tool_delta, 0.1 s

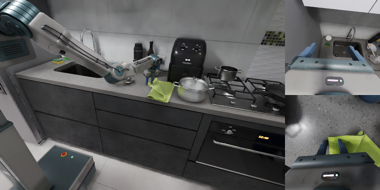R 72 494 1003, -9 98 19, 90 0 44, 37. L -959 -155 1101, 22 58 79, 96 0 -27, 110. Camera 1411, 2 52 85, 100 -3 0

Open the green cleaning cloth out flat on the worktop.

R500500501500500500463 L500500500
